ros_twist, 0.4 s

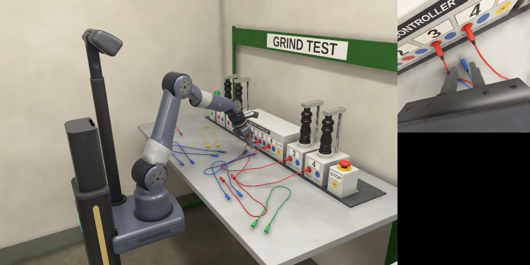R 601 101 913, 41 -7 -91, -17 -99 0, 28. Base. Camera -241 -1162 1581, 38 85 -37, 90 -43 -5

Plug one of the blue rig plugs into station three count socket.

twist: {linear: {x: 0.012, y: -0.001, z: -0.084}, angular: {x: -0.01, y: 0.00, z: 0.37}}
gripper: {position: 0.028}
cmd_vel: {linear: {x: 0.000, y: 0.000}, angular: {z: 0.000}}
